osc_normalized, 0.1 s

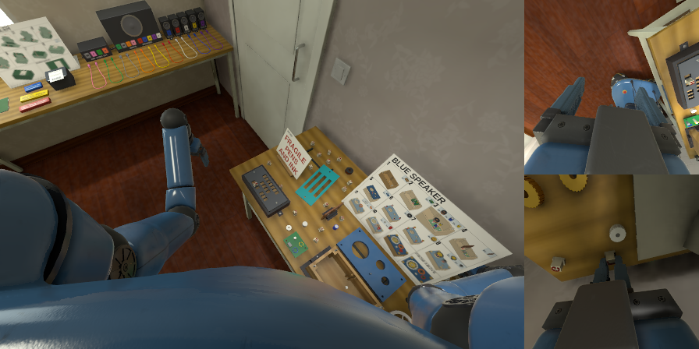R 295 -712 787, 18 -19 -96, 79 61 3, 14. L 521 368 942, 0 0 -100, 0 -100 0, 94. Base. Camera 97 12 1642, 50 9 -86, 17 -98 0

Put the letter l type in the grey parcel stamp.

[0.000, 0.000, 0.000, 0.000, 0.000, 0.000, 0.76, 0.000, 0.000, 0.000, 0.000, 0.000, 0.000, -1.00, 0.000, 0.000, 0.000]
